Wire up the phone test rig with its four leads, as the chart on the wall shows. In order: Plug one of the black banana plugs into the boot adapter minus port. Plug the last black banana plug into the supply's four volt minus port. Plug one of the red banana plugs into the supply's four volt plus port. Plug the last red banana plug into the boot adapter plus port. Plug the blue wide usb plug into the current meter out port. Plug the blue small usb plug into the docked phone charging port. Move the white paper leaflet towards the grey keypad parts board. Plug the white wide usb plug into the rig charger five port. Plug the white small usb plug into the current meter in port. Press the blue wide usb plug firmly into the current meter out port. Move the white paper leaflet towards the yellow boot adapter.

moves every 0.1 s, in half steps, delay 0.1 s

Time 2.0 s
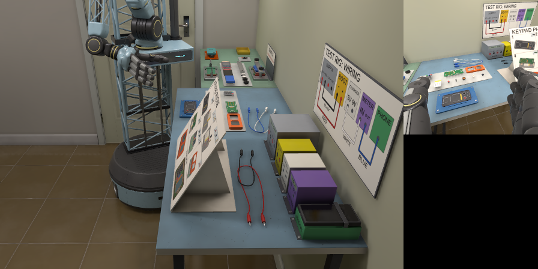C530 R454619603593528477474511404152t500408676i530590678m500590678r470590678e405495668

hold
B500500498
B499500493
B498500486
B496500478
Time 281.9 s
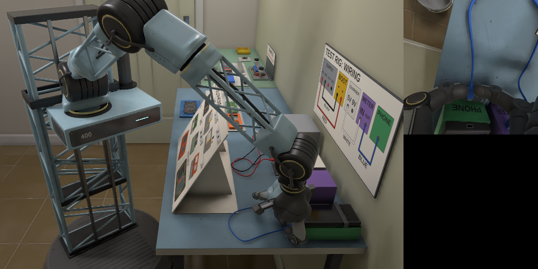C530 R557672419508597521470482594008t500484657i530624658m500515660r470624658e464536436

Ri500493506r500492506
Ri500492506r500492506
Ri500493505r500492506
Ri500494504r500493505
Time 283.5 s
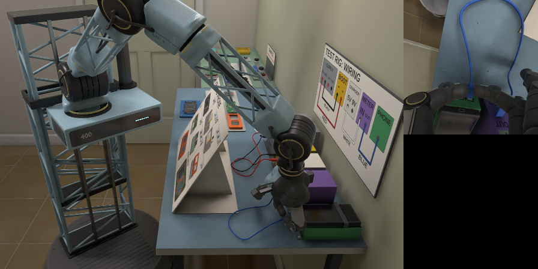C530 R556665421507599513472489595006t500484658i530600674m500513660r470599674e463528443

R500488498481504504500
R500488498482504502500
R502486498482504502500
R502486496484506502500
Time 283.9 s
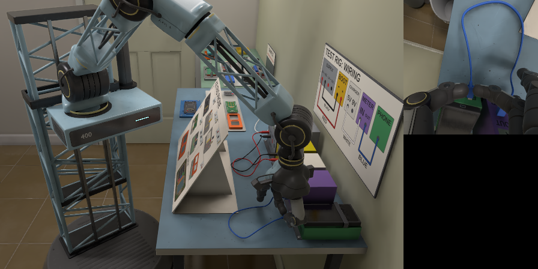C530 R556662420506600501475500597006t500484658i530595676m500514660r470595676e466523451

R502492496484508502500i500499501m500493496r500499501
R504494497486508500500
R502496496488508501500
R505500495490510499500
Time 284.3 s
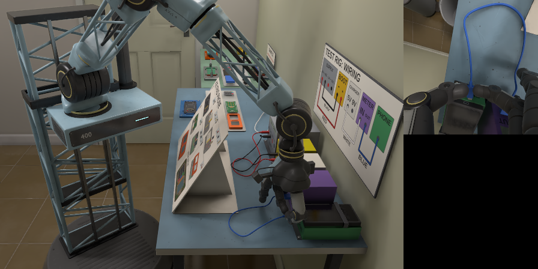C530 R557661419505599491480510597006t500484658i530595676m500514660r470595676e469519458

R505500495492508499500
hold
hold
hold
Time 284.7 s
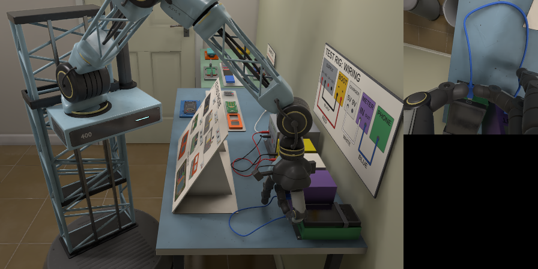C530 R557661419505599487484514598006t500484658i530595677m500514660r470599674e471518462

hold
R500502498498502500500
hold
R502502498496502500500
hold
R502500498
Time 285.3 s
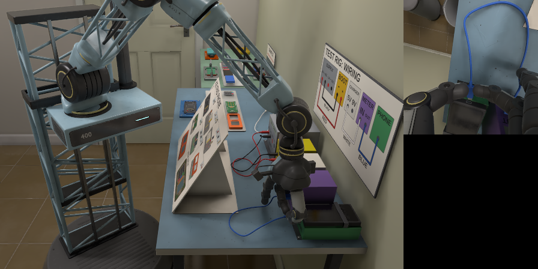C530 R557661419505599486484515598006t500484658i530595677m500514660r470599674e472518462

R500500496498502500500
R500500496496502498500
hold
R500502498496502500500
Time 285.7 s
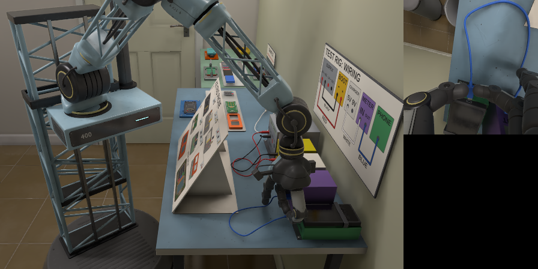C530 R558660419506599484484516597006t500484658i530595677m500514660r470600674e472517463

R502502498
hold
R502502496496502500500
hold
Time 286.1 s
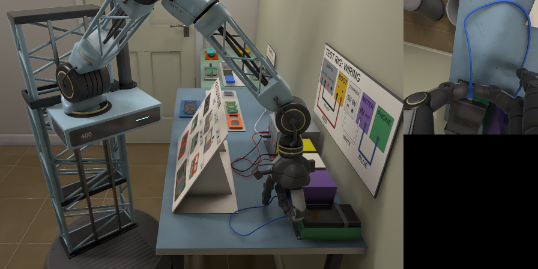C530 R558660419506598483484518597006t500484658i530595677m500514660r470600674e472517464

hold
R500502498498502500500
hold
hold
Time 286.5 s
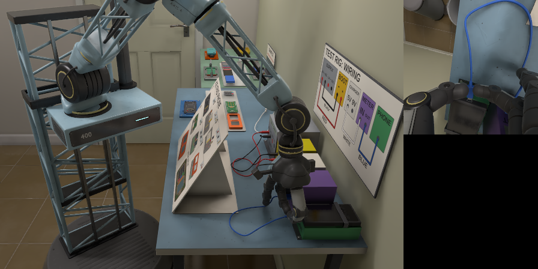C530 R558660419507598482485519597006t500484658i530595677m500514660r470600673e472516465

R500502496498502500500
hold
hold
R500502496
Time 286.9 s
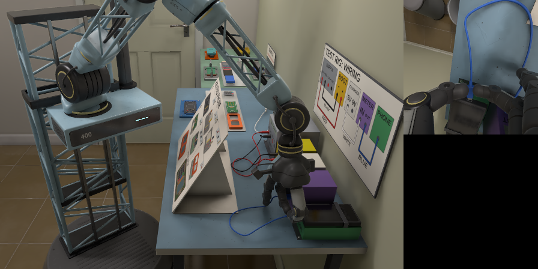C530 R558660419507598481485520597006t500484658i530595677m500514660r470600674e472516465

R502502496
hold
R504502497
hold
hold
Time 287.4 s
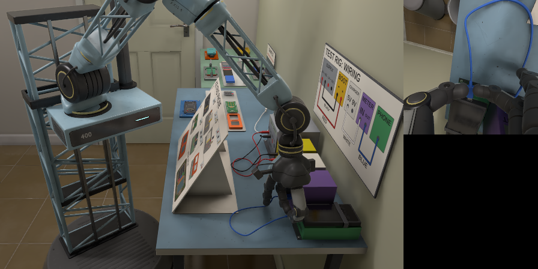C530 R558660419507598481485520597006t500484658i530595677m500514660r470600674e473516465

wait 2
R500502498
hold
Rm500494497
hold
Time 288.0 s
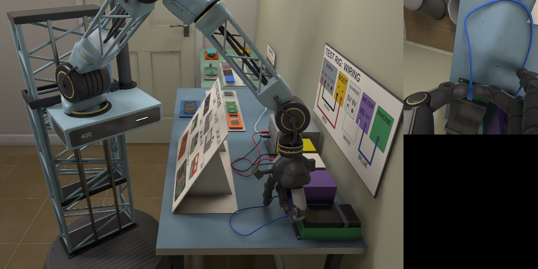C530 R559660419507598481485520597006t500484658i530595677m500514660r470600674e473516465

hold
hold
R502502496
hold
R503504494
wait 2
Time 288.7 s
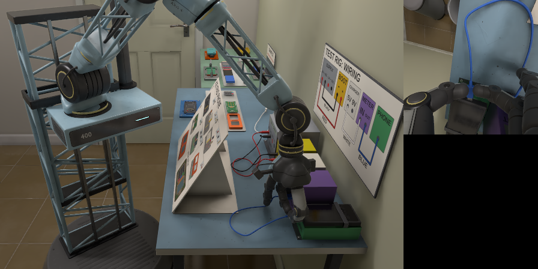C530 R559660419507598481485520597006t500484658i530595677m500514660r470600674e473516465

hold
hold
R503502494
hold
R503504494
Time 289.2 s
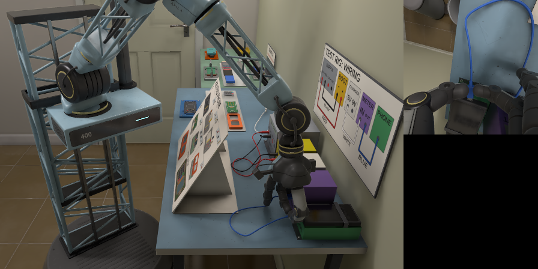C530 R559660419507598481484520597006t500485658i530595677m500514660r470601673e473517465

hold
hold
R503502494
hold
hold
